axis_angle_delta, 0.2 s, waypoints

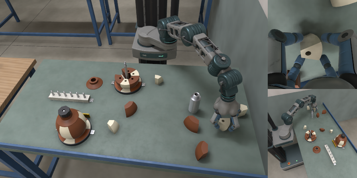R 655 439 896, 16 13 -98, 85 49 20, 63, tips 0 -41 157, 41 0 158, 0 41 157, -41 0 157. Base. Camera 1253 166 1785, -65 -17 -74, -16 98 -9

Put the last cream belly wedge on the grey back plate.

position: 0.0 0.0 -0.2; rotation: 0.14 -0.98 -0.12 0.1; gripper: 6.3; thumb: 0.0 0.0 0.0; index: 0.1 0.0 0.0; middle: 0.0 0.0 0.0; ring: 0.0 0.0 0.0
base: 0.0 0.0 0.0
